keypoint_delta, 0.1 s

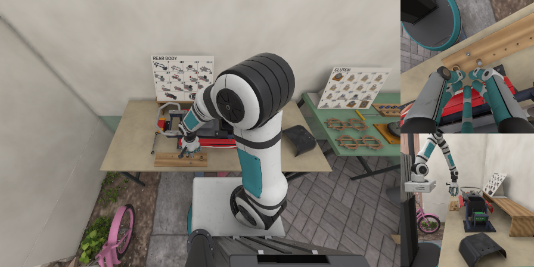R -52 741 354, 1 100 0, -16 0 99, 22, tips 0 -19 146, 18 -6 146, 11 15 146, -11 15 146, -18 -6 146. Base. Head 0 57. Camera 906, 0 84 54, 100 0 0

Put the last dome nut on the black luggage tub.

R493553486502500506496500496t500500500i500500500m501499500r500500500l500500500 B500500500
